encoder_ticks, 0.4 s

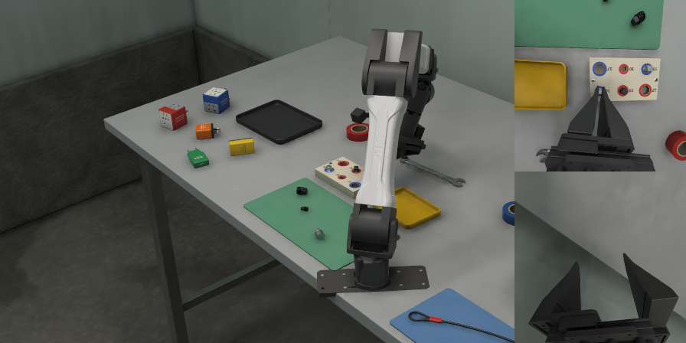R joints 0 29 71 84 89 3, 398 -296 114, -7 2 -100, 5 100 2, 75. L joints 18 35 84 78 107 -44, 384 282 47, -19 37 -91, 90 44 0, 6. Camera -1198 371 964, 86 8 -50, 4 -100 -9
2046,2373,2856,3006,3060,2078,75,2247,2446,3008,2941,3270,1552,6

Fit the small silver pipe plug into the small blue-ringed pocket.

2046,2373,2856,3006,3060,2078,75,2245,2446,2998,2947,3268,1552,2
